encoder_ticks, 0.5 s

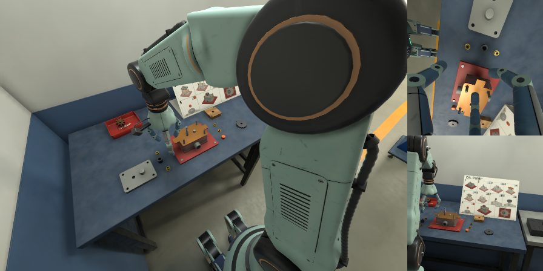R joints -12 6 101 -2 64 26, 415 87 122, -3 0 -100, 97 -22 -3, 77, tips 0 -65 147, 31 18 146, -33 19 147. Torso joints 157. Camera 47 167 554, 55 -36 -76, -55 -84 0
1911,2113,3197,2024,2773,2340,77,0,-65,147,31,18,146,-33,19,147,157

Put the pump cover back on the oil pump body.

1831,2144,3196,2013,2739,2492,51,0,-49,147,21,13,146,-22,13,147,157
